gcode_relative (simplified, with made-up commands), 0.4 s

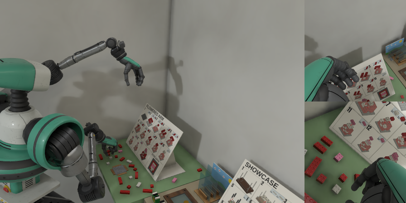R 467 -59 56, 1 1 -100, 90 -43 1, 8, tips 15 30 124, 16 64 125, 6 43 74, -10 40 66, -21 39 59. L 510 -197 499, -27 -22 -94, -82 57 10, 45, tips 15 -17 124, 21 -77 125, 4 -77 125, -13 -77 122, -28 -80 109. Base. Camera -427 -862 878, 79 47 -38, 52 -85 3

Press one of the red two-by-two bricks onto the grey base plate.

T1 G91 G1 X38.9 Y-9.1 Z-14.4 A0.2 B0.4 C-10.0 S10.5
T2 G91 G1 X0.0 Y0.0 Z0.0 A0.0 B0.0 C0.0 S45.1
